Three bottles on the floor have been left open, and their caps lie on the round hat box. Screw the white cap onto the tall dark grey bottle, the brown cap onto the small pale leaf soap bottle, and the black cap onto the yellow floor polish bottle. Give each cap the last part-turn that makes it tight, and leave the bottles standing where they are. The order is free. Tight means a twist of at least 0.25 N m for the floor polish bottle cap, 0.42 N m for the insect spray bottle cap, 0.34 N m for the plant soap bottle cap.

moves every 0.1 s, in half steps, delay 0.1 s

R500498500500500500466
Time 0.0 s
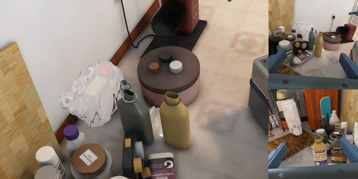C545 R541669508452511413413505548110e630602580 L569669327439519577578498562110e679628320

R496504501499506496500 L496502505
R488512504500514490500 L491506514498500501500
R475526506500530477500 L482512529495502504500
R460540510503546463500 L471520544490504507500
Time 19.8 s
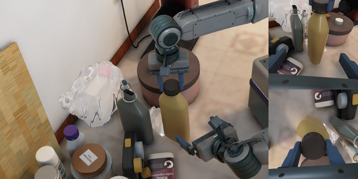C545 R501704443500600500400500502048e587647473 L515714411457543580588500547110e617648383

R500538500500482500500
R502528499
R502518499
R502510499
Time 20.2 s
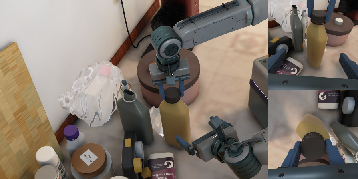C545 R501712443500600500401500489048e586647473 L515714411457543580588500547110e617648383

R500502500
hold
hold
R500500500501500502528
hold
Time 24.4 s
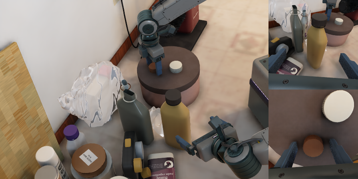C545 R487741508500600500547500412066e564639510 L515714411457543580588500547110e617648383

R502498499500500500460
R502496499500500500460
R502496499500500500460
R500496500
hold
R500498500500500500460
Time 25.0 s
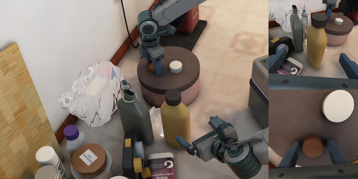C545 R487742508500600500547500412045e564639510 L515714411457543580588500547110e617648383

R500496500500500500490
R500496500500500500490
R500496500500500500490
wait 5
R500484500501494502500 L495488496
R499470498501484502500 L485474494
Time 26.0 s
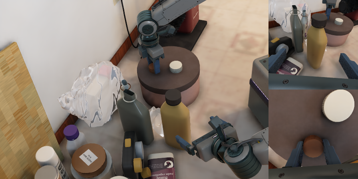C545 R486742508500600500547500412038e564639510 L515714411457543580588500547110e617648383

R495446494500466500500 L472450489501500502500
R491428484500444500500 L459428485
R482410473500420500500 L447404479502502503500
R474398462500400500500 L438390477501502504500
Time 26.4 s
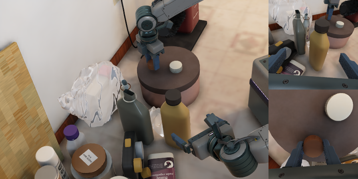C545 R486735507500600500560500420038e567641512 L511708410457542580588500547110e616647383

R465392453500388500500 L434380475501502504500
R462394449500382500500 L431378474501502504500
R460398443500380500500 L429376475
R457406439500378500500 L431378474502500503500
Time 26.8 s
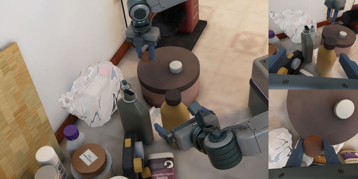C545 R481718500500600500595500468038e568641512 L500689406457541580589502546110e610645382

R450422433500378500500 L438388477502500503500
R446442428500380500500 L444400479
R445466426500388500500 L458424484
R450482430501402502500 L469444488500500503500
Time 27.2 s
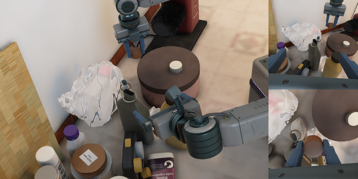C545 R473705490500600500593500537038e561639505 L490671402457540581589503546110e601641379

R460492443501424502500 L485468494
R471496457501446502500
R484498475500470500500
hold
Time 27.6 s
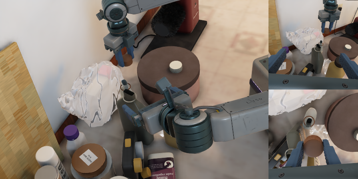C545 R465703480500600500565500576038e553634496 L486664400456540581589504546110e598639378

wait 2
R500496500
hold
R500500500 L502502499
R500514500e500516500 L502516499e496516498
